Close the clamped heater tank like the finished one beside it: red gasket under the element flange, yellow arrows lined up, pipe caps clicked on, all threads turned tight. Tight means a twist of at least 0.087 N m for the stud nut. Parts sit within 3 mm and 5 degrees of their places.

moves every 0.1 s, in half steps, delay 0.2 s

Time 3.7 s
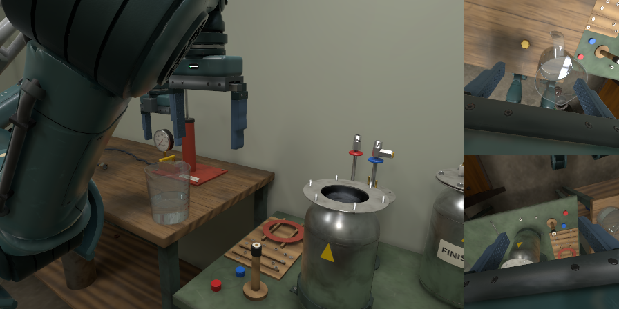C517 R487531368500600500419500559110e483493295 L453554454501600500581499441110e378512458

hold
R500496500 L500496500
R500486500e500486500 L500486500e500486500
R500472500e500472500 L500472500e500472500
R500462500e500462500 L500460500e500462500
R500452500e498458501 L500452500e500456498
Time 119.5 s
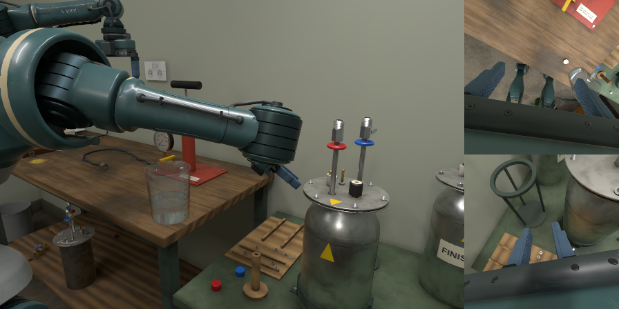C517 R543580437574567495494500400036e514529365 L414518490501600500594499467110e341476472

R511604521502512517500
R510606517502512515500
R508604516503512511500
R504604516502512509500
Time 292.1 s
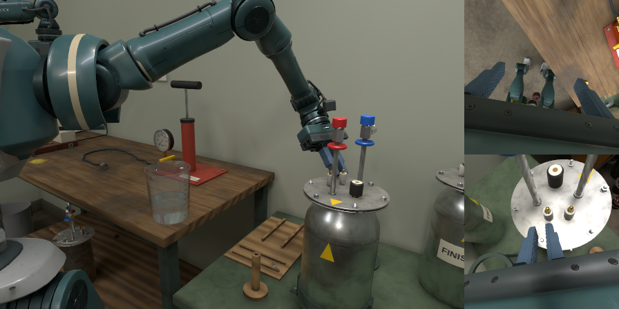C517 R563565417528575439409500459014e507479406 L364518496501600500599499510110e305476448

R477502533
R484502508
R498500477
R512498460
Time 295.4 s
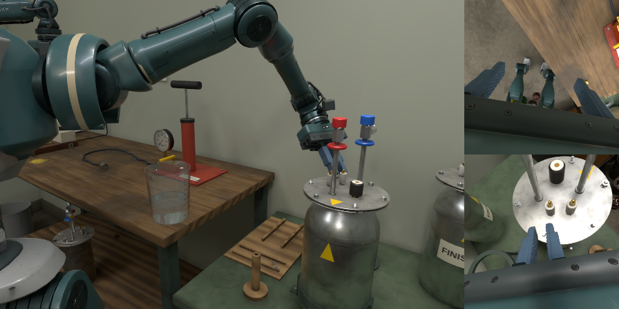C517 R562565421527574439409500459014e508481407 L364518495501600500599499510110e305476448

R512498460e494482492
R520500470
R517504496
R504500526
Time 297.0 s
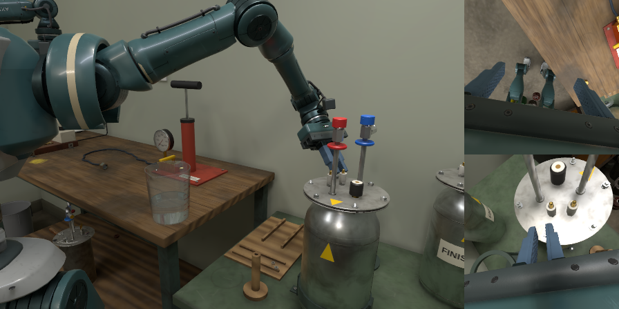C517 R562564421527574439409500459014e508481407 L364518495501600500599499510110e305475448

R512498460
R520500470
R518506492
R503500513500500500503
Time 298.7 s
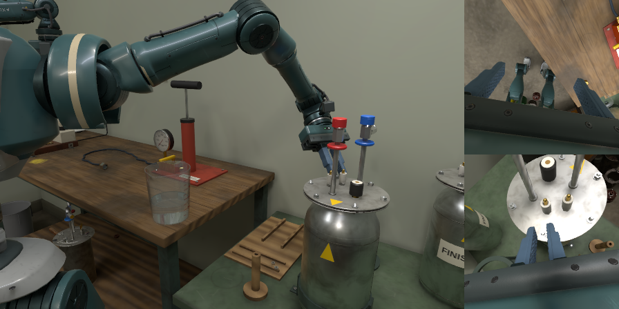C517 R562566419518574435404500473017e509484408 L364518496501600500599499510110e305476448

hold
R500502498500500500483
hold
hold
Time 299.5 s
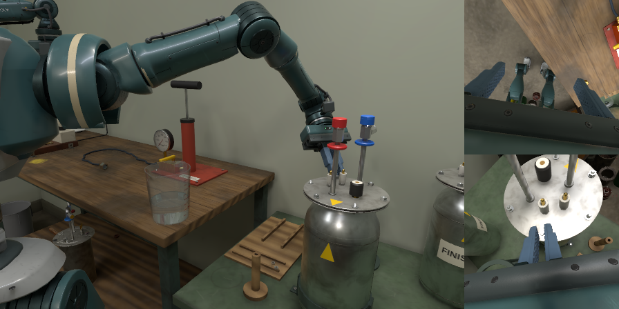C517 R562566419515574435403500477010e510486408 L364518496501600500599499510110e305476448

R500504498500536498500
R500504500500538498500
R500504500500538498500e510550509
R500504500500536498500
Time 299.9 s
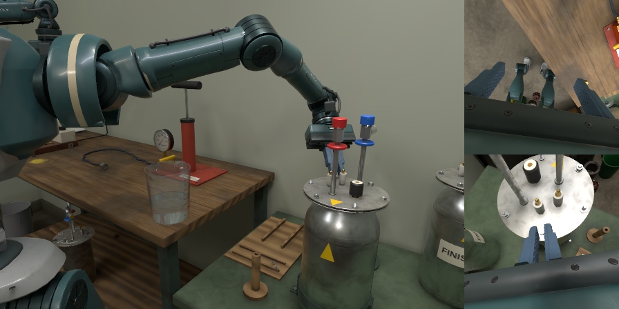C517 R562566419501574433400500499010e511492409 L364518496501600500599499510110e305476448

R500502500500532498500e505542514
R500502500500528498500
R500502500500522498500e499522520
R500502500500512498500
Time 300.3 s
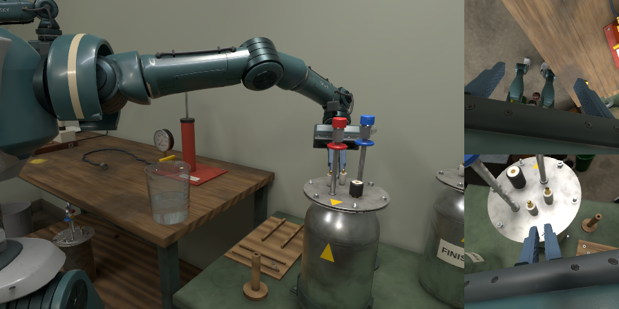C517 R561566419484574435403500524010e513502411 L364518496501600500599499510110e305476448

hold
hold
R502502500498500500510
R502502500498500500505
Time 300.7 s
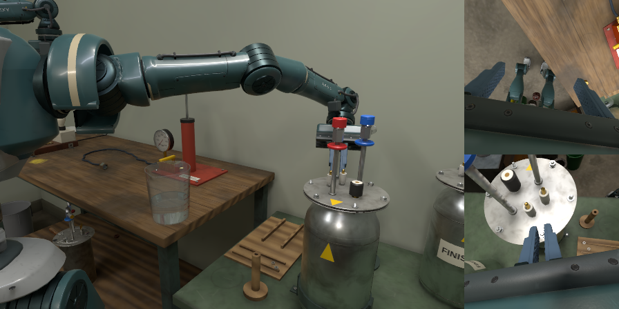C517 R561566419479574437405500531010e513505413 L364518496501600500599499510110e305476448

R500502500500500500500
hold
hold
R502502500500492500500
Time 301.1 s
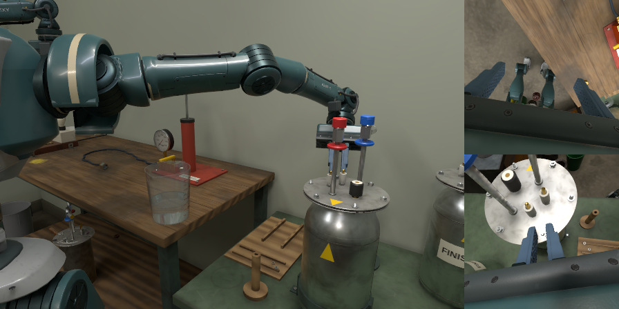C517 R561566419479574436405500531015e513505414 L364518496501600500599499510110e305476448

R502502500500480500500
R502502500500472500500
R502502500500468502500
R502502499500466502500
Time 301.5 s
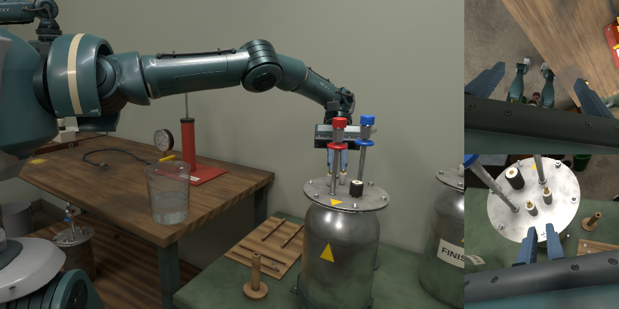C517 R561566419486574434403501522015e513503412 L364518496501600500599499510110e305476448

R502502499501466502500
R502502499501466502500
R504502499500466500500
R502502500500466500500
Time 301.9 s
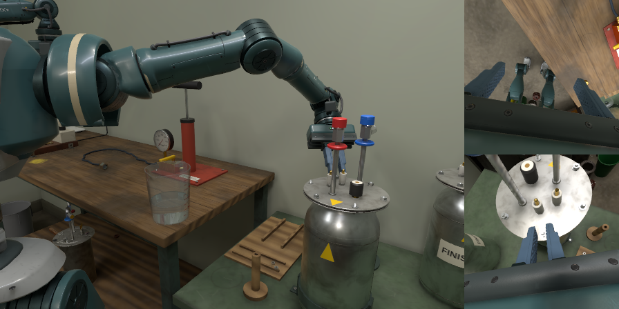C517 R562566419502574433400500497015e512494410 L364518496501600500599499510110e305476448

R502502500500466502500
R501502502500468502500
R503502503501470502500
R501502496501478502500
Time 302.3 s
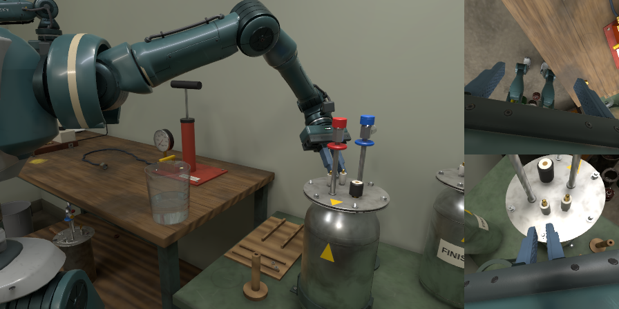C517 R562566419519574435404500472015e509485408 L364518496501600500599499510110e305476448

R502502482
R507502481500498500500
R516502494
R510502517
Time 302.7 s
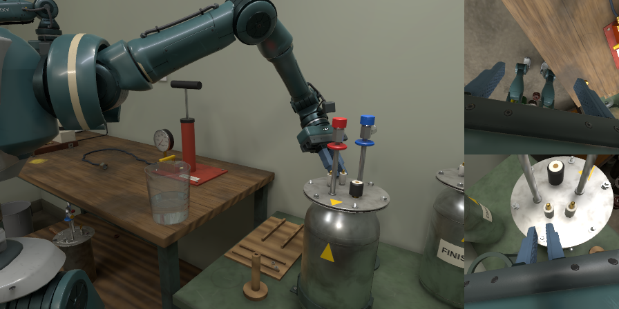C517 R563566417527574439409500459015e508480406 L364518496501600500599499510110e305476448

R495502538e502512517
R482502539
R476506531506500501497
R490504500
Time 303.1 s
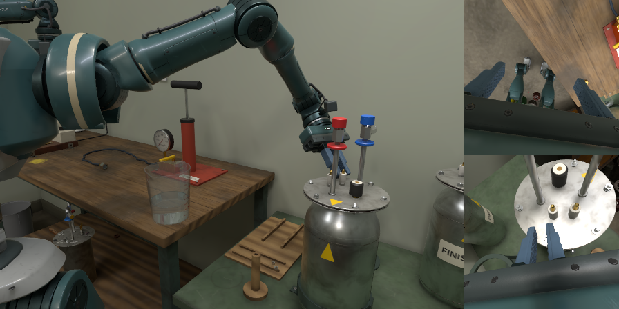C517 R563565418528572437409500460016e508482407 L364518495501600501599499510110e305475448

R506502467
R517500465
R521504481
R512502503498500500503
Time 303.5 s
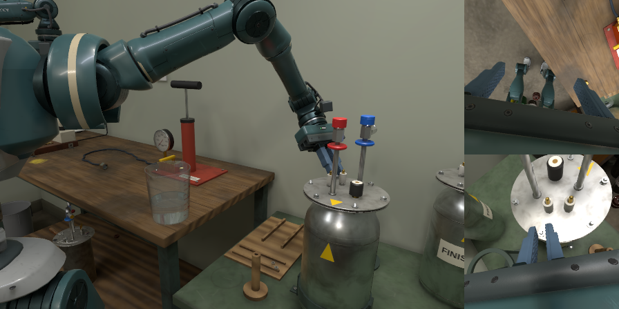C517 R562565418528574439409501459013e507480407 L364518496501600500599499510110e305476448

R496502516
R489502518
hold
hold
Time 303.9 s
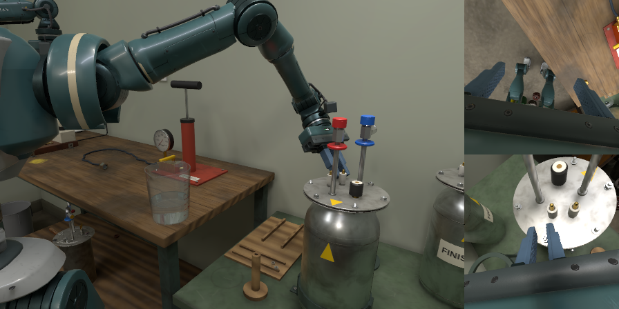C517 R563566418528574438409500459016e508481407 L364518496501600500599499510110e305476448

hold
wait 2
R500502502500500500484
hold
R502502500502500500500
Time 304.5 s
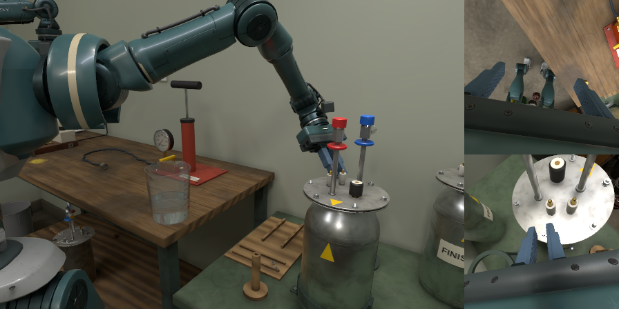C517 R562566419528574438409500459015e508481407 L364518496501600500599499510110e305475448

hold
R504502501500504500500
R502504500500516500500
R502504500500528500500
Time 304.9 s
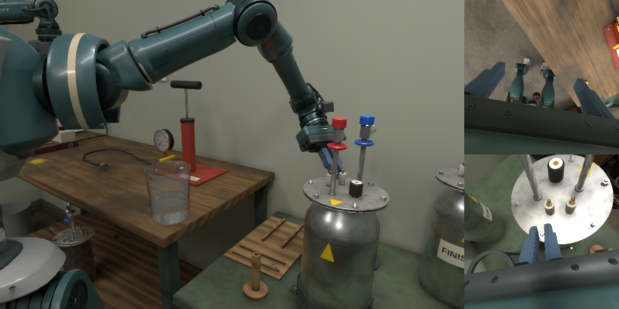C517 R562566419527574438408500460010e508481407 L364518496501600500599499510110e305475448

R502504500500534498500
R502504500500536498500
R502504500500536498500
R501504502502536499500
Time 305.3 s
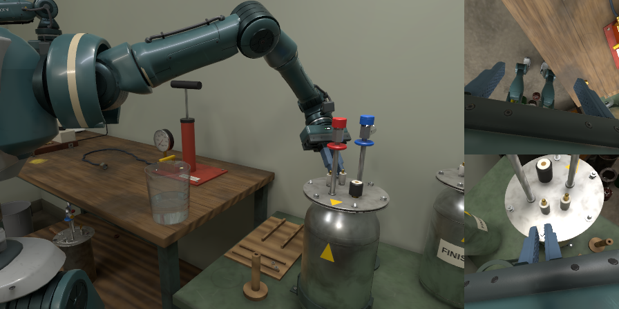C517 R562566419514574434402500479010e510486408 L364518496501600500599499510110e305475448

R501504502503534497500e508536510
R501504502501530496500
R502504500500518498500
hold
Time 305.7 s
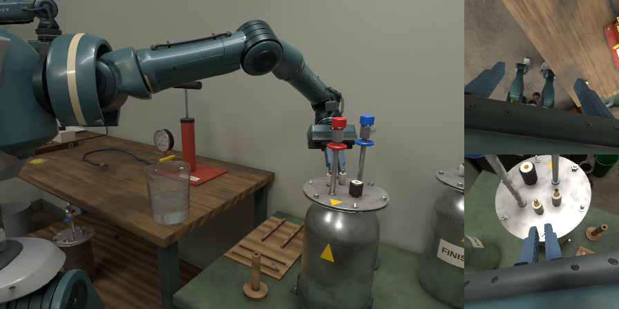C517 R561566419497574433400500504011e512495410 L364518496501600500599499510110e305476448

hold
R504504501500500498510
R503502503500500498506
hold
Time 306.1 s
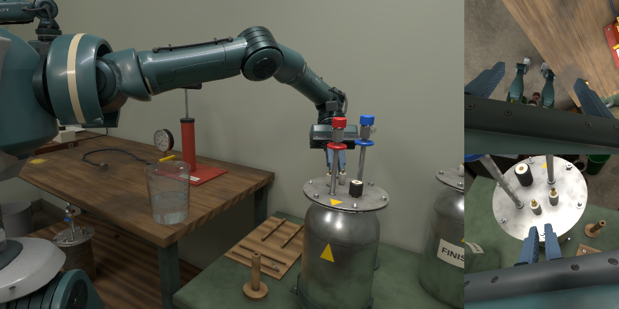C517 R561566419494574433400500509012e512497410 L364518496501600500599499510110e305476448

R500502500
hold
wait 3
R500484500
R497470505502500500500
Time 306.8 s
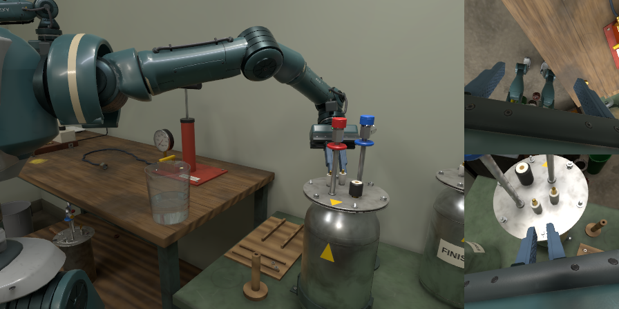C517 R562566419494574433400501509016e512497410 L364518496501600500599499510110e305476448

R485474527504498501500
R473492551506498500507
R464526563509500498500e499508514
R460558562511502499511e501526513
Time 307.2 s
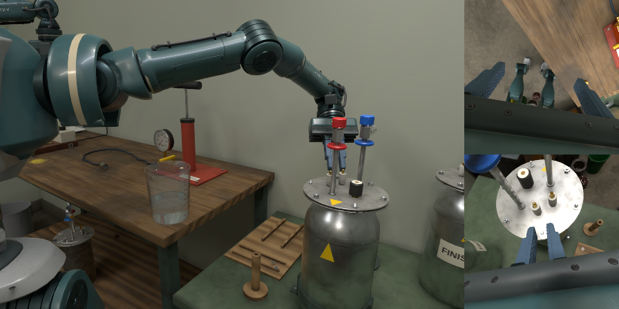C517 R560561422494575434400500509017e512494410 L364518496501600500599499510110e305476448

R459584548515508498500e506538501
R461594532519514497505e510540492
R463598517519514499500e510542484
R463600509517514498503e509542482
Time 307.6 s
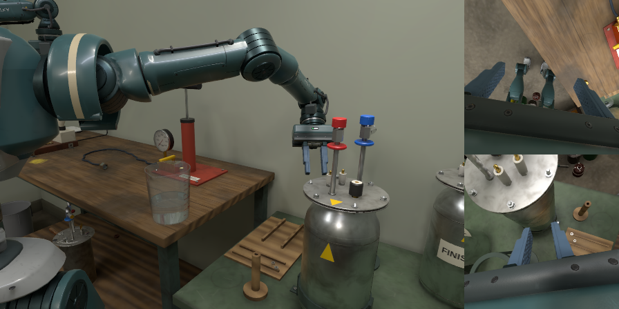C517 R552572434494580441401501511031e512499412 L364518496501600500599499510110e305476448

R461600507513512497500e509554480
R464598505509508498500e506582468
R464598505507506498500e500602465
R462598505507504498500e494598476
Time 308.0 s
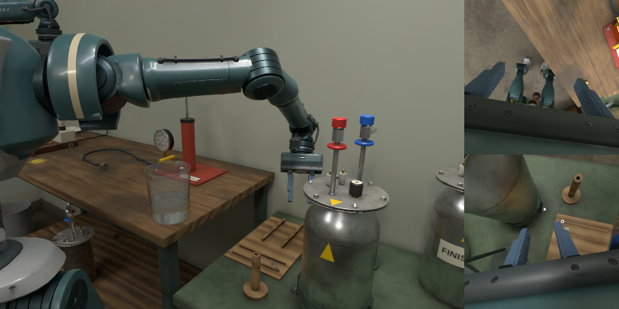C517 R543593437490587451402501522039e514509408 L364518496501600500599499510110e305476448

R462596503506504500500
R464596503504504499500
R468594502504502499500
R475588502504502499500
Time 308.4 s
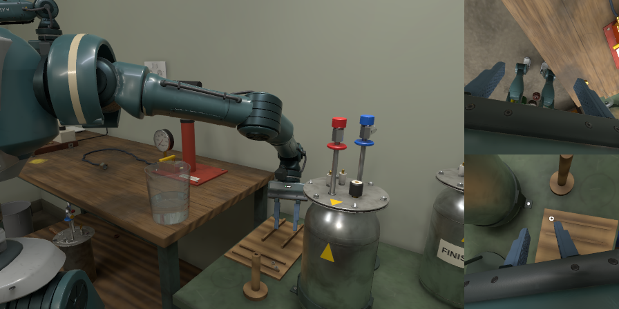C517 R535615437488589456403500526039e513530403 L364518496501600500599499510110e305476448

R484566500504502499500
R492544500504502499500
R498522500
R500508500
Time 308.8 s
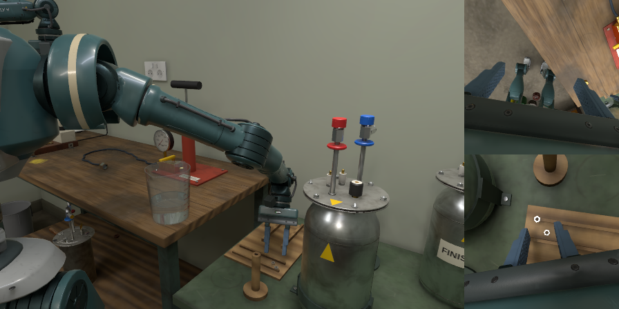C517 R530633438488590458404500528039e508544404 L364518496501600500599499510110e305476448

hold
hold
R500500500500500500476
hold
